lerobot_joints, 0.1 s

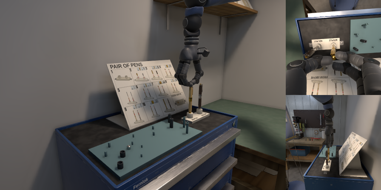R joints 118 55 -120 120 -76 10 79, 647 -346 161, 0 0 -100, 29 96 0, 2, tips 0 -14 158, 15 14 161, -15 8 159. Torso joints 820. Base. Camera 304 400 312, 62 -75 -23, -77 -63 -2
{"j1.pos": 118.2, "j2.pos": 54.5, "j3.pos": -120.2, "j4.pos": 120.4, "j5.pos": -76.5, "j6.pos": 10.0, "j7.pos": 79.5, "grip.pos": 1, "thumb_x.pos": 0.0, "thumb_y.pos": -13.6, "thumb_z.pos": 158.2, "index_x.pos": 15.2, "index_y.pos": 13.5, "index_z.pos": 160.7, "middle_x.pos": -15.2, "middle_y.pos": 7.9, "middle_z.pos": 158.5, "t1.pos": 819.7, "forward.pos": 0.0, "left.pos": 0.0, "turn_left.pos": 0.0}

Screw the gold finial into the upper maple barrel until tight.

{"j1.pos": 117.9, "j2.pos": 55.0, "j3.pos": -119.8, "j4.pos": 120.7, "j5.pos": -76.8, "j6.pos": 9.5, "j7.pos": 102.8, "grip.pos": 0, "thumb_x.pos": 0.0, "thumb_y.pos": -10.6, "thumb_z.pos": 156.6, "index_x.pos": 15.2, "index_y.pos": 9.4, "index_z.pos": 159.0, "middle_x.pos": -15.2, "middle_y.pos": 8.3, "middle_z.pos": 158.2, "t1.pos": 819.5, "forward.pos": 0.0, "left.pos": 0.0, "turn_left.pos": 0.0}
